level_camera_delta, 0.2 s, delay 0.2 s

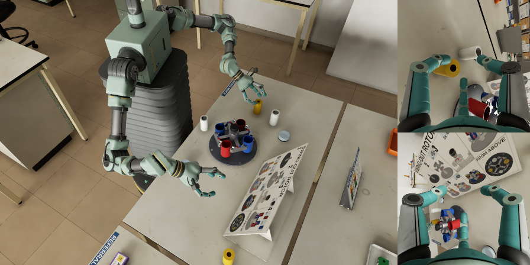R 21 929 512, 82 57 0, -57 82 0, 72, tips 0 -44 147, 38 22 146, -38 23 146. L 281 1037 1076, 69 60 -40, 52 -80 -30, 58, tips 0 37 146, 32 -18 147, -32 -18 146. Base. Camera 1159, -3 78 63, 100 4 0

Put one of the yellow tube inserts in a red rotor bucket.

R500500500500500500501t500500500i500500500m500500500 L506529497500500500498t500498500i498501500m501500500 B500500500
